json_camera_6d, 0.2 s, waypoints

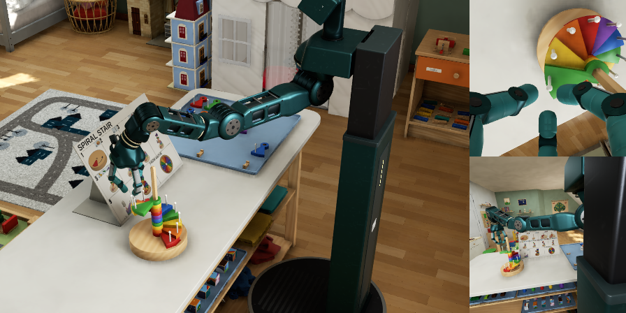R -298 90 1937, 2 83 56, 100 -5 3, 22, tips 0 -20 152, 16 9 152, -16 9 152. Base. Camera 1327, 1 -85 -52
{"arm": {"position": [-0.298, 0.090, 1.937], "rotation": [-0.055, -0.553, 0.831, 0.998, -0.051, 0.032], "gripper": 0.022, "thumb": [0.000, -0.020, 0.152], "index": [0.016, 0.009, 0.152], "middle": [-0.016, 0.009, 0.152]}, "base": [0.000, 0.000, 0.000]}

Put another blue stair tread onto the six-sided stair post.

{"arm": {"position": [-0.317, 0.045, 1.933], "rotation": [0.119, -0.465, 0.877, 0.993, 0.044, -0.111], "gripper": 0.021, "thumb": [0.000, -0.020, 0.152], "index": [0.016, 0.010, 0.152], "middle": [-0.016, 0.010, 0.152]}, "base": [0.000, 0.000, 0.000]}
